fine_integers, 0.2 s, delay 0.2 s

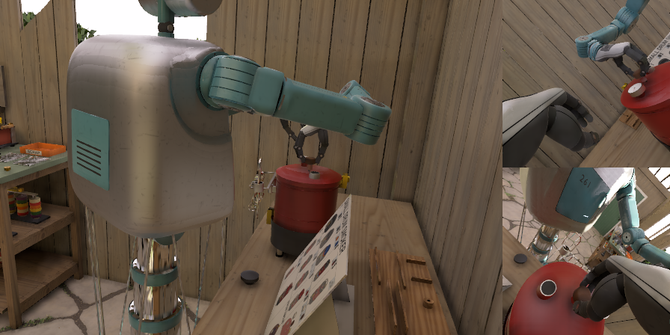R 445 -150 1106, 0 0 -100, -54 84 0, 26, tips 15 27 124, 21 67 125, 4 68 125. L 593 11 1134, 13 -48 -87, -22 84 -50, 21, tips 15 -29 125, 21 -64 125, 4 -65 125. Base. Camera -530 -832 1401, 70 66 -27, 70 -71 6
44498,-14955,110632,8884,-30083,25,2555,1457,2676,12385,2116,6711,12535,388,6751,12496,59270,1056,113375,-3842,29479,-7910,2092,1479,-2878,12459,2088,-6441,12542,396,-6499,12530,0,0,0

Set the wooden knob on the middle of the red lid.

44506,-14933,110251,8885,-30085,28,1056,1545,3866,12093,2021,5747,12244,409,6390,12385,59282,1049,113375,-3843,29478,-7911,2118,1488,-2845,12466,2085,-6436,12543,398,-6504,12535,13,7,-4
